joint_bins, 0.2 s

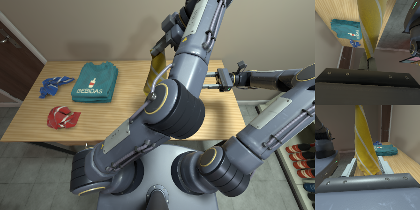R joints 36 40 6 89 49 94 -137, 454 -229 1100, 0 100 -7, 100 0 0, 59. L joints -73 66 -76 49 0 115 -84, 434 5 1287, 1 69 -73, -100 1 0, 2. Torso joints 594. Base. Head 0 60. Camera 40 -5 1590, 49 0 -87, 0 -100 0

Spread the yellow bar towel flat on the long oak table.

128 128 128 128 128 128 128 137 128 128 128 128 128 128 128 0 128 135 86 128 128 128
